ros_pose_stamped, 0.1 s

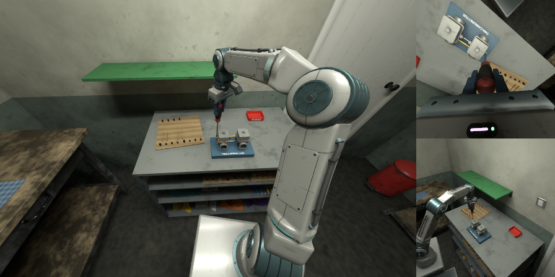R 555 183 289, 3 4 -100, -78 63 0, 31. Camera 3 161 671, 69 9 -72, 13 -99 0
pose: {position: {x: 0.5555, y: 0.1827, z: 0.2892}, orientation: {x: -0.430, y: 0.903, z: 0.011, w: 0.024}}
gripper: {position: 0.0313}

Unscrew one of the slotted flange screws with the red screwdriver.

pose: {position: {x: 0.5574, y: 0.1813, z: 0.2871}, orientation: {x: -0.642, y: 0.766, z: 0.017, w: 0.022}}
gripper: {position: 0.0226}
